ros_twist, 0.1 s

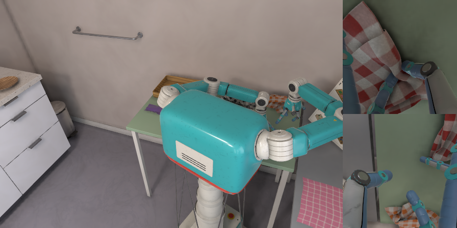R 494 -179 146, 8 2 -100, 40 92 5, 33, tips 0 -23 123, 90 0 114, 0 23 123, -96 0 108. L 441 -35 14, -7 -3 -100, 89 45 -7, 11, tips 0 12 124, 93 0 112, 0 -12 123, -95 0 110. Base. Camera -696 -468 1095, 55 55 -62, 65 -75 -9

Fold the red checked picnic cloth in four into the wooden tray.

right_twist: {linear: {x: 0.000, y: 0.000, z: 0.000}, angular: {x: 0.00, y: 0.00, z: 0.00}}
right_gripper: {position: 0.033}
right_thumb: {thumb_x: 0.000, thumb_y: 0.000, thumb_z: 0.000}
right_index: {index_x: 0.000, index_y: 0.000, index_z: 0.000}
right_middle: {middle_x: 0.000, middle_y: 0.000, middle_z: 0.000}
right_ring: {ring_x: 0.000, ring_y: 0.000, ring_z: 0.000}
left_twist: {linear: {x: 0.000, y: 0.000, z: 0.000}, angular: {x: 0.00, y: 0.00, z: 0.00}}
left_gripper: {position: 0.000}
left_thumb: {thumb_x: 0.000, thumb_y: -0.016, thumb_z: -0.002}
left_index: {index_x: 0.000, index_y: 0.000, index_z: 0.000}
left_middle: {middle_x: 0.000, middle_y: 0.000, middle_z: 0.000}
left_ring: {ring_x: 0.000, ring_y: 0.000, ring_z: 0.000}
cmd_vel: {linear: {x: 0.000, y: 0.000}, angular: {z: 0.00}}
